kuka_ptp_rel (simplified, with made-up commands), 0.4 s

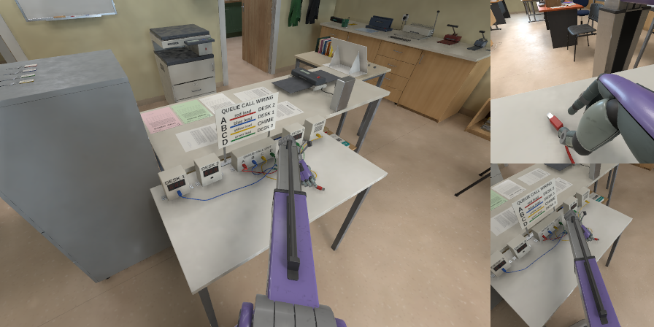R joints 46 79 301 142 111 3, 422 -594 43, -35 -52 -78, -78 62 -6, 9, tips 15 28 122, 15 67 123, 6 36 87, -8 32 78, -18 32 70. Torso joints 681. Base. Camera 23 119 829, 60 -45 -66, -60 -80 0

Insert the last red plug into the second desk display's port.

PTP_REL {A1 1.76, A2 -1.35, A3 12.6, A4 1.51, A5 -0.88, A6 0.64}
GRIP(9.1)
